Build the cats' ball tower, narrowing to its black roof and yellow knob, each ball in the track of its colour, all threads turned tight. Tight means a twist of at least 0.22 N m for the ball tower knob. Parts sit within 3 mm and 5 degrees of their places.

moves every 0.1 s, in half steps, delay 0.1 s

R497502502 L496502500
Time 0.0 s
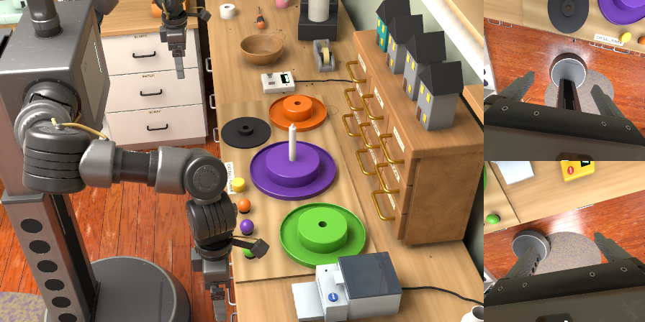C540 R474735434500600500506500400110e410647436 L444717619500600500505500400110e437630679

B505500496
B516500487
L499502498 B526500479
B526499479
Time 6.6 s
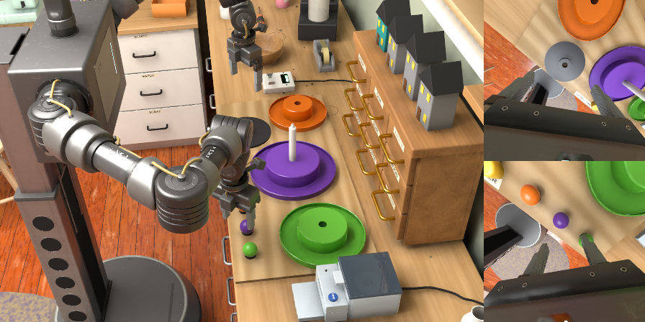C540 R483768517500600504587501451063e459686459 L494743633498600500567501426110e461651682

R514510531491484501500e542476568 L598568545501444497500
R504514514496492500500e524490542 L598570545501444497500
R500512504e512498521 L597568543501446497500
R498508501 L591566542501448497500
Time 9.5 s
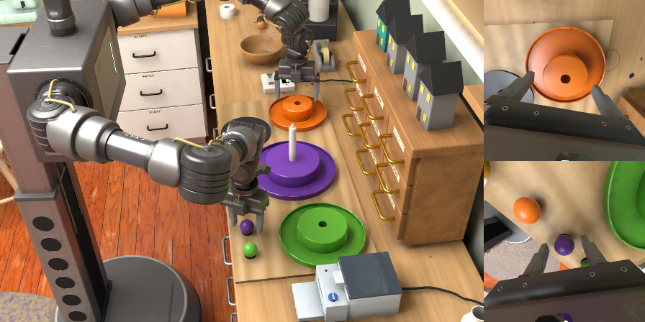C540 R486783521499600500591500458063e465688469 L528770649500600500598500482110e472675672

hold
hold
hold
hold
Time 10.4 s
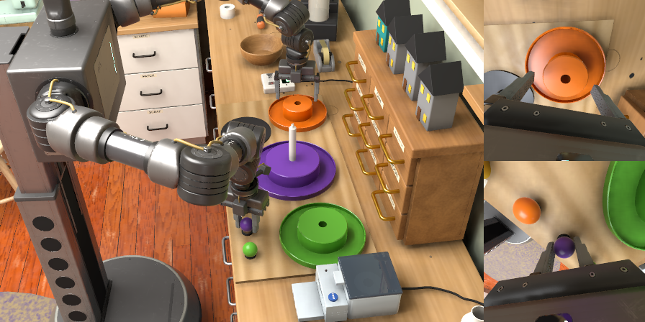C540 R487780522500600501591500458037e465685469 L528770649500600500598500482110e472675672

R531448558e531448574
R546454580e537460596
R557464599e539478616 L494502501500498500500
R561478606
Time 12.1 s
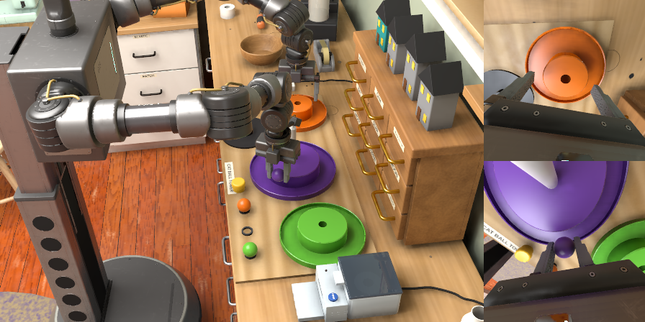C540 R509772557500600500591500458037e476679508 L528770649500600500599500483110e472675672

R499518498
R499530498
R499536498
R496538498
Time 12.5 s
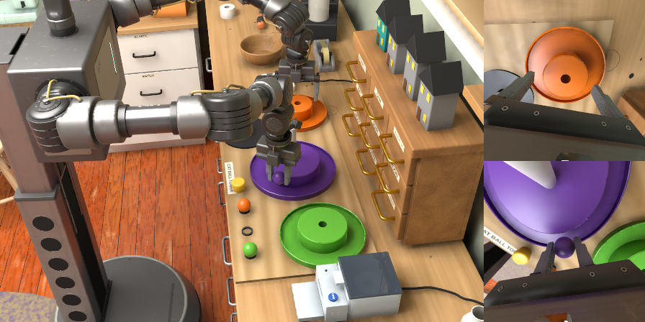C540 R509776556500600500591500458037e477683509 L528770649500600500599500483110e472675672

R495534499
R495526499
R496514498500500500513
R495506499
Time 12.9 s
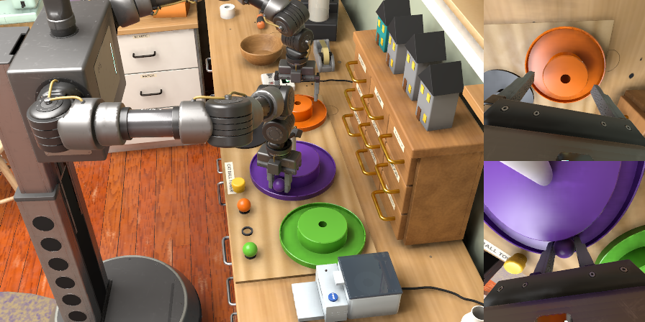C540 R509782556500600500591500458037e477686509 L528770649500600500599500483110e472675672

hold
hold
hold
hold
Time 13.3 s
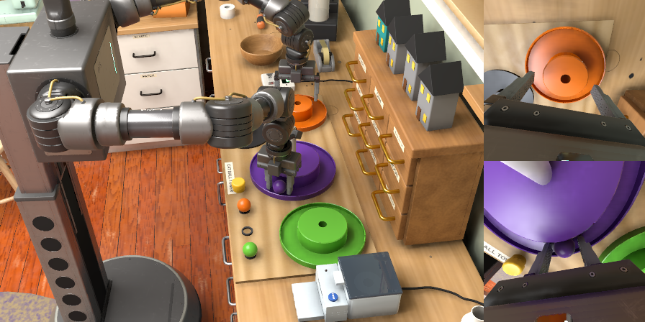C540 R509782556500600500591500458050e477686509 L528770649500600500599500483110e472675672

hold
R496492498
R496482498
R496462493500502500500e501474506
R497448483500506500482
R501440462500512500500
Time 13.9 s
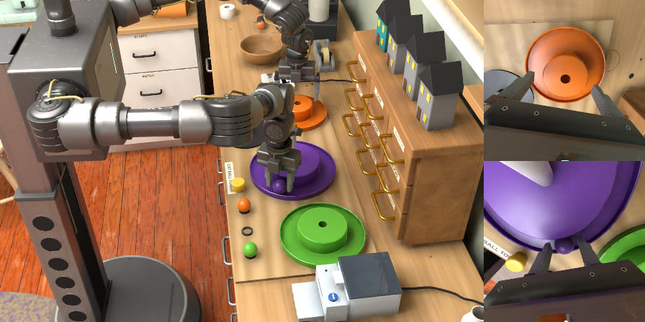C540 R510777556500600500591500458050e476681507 L528770649500600500599500483110e472675672

R503448438500518500500
R508464414500524500500
R509482404500528500500e489486446
R507498413501526502500e490488459
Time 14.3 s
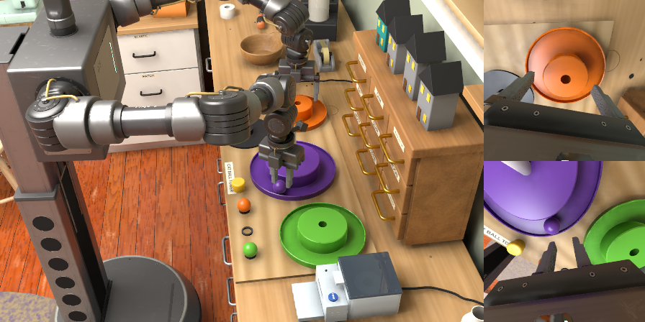C540 R511767543500600500584500446032e474675494 L528770649500600500599500483110e472675672

R506506434500520500500e494494478
R501510462e501510497
R497512483500504500500
hold
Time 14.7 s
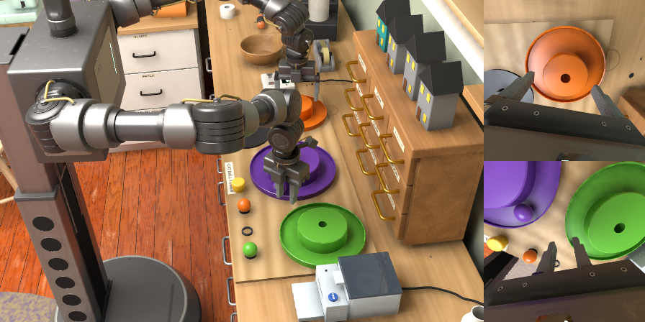C540 R513768531500600500577500436032e472674488 L528770649500600500599500483110e472675672

R496506498
hold
hold
hold
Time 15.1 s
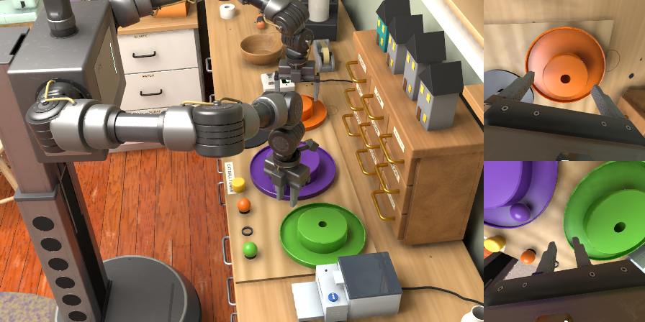C540 R513769531500600500577500436032e472675488 L528770649500600500599500483110e472675672

hold
hold
hold
R496500500
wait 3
R495510499
R495522499
R497540499
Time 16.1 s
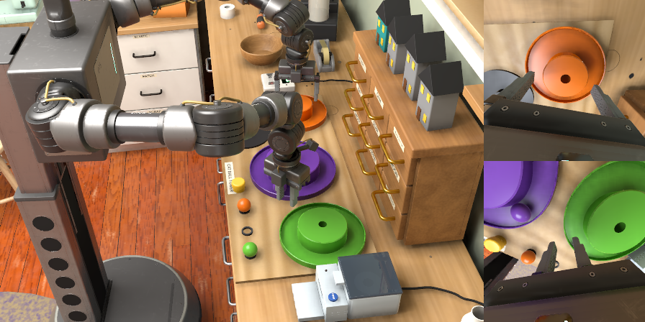C540 R513770531500600500577500436032e473676488 L528770649500600500599500483110e472675672

R499552498498502501500
R499554498
R497550499
R497536499
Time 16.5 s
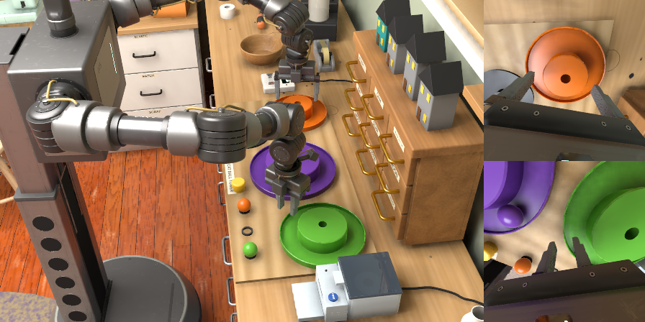C540 R513780531499600500576500436032e474683490 L528770649500600500599500483110e472675672

R496522498499500498468
hold
hold
R496500500
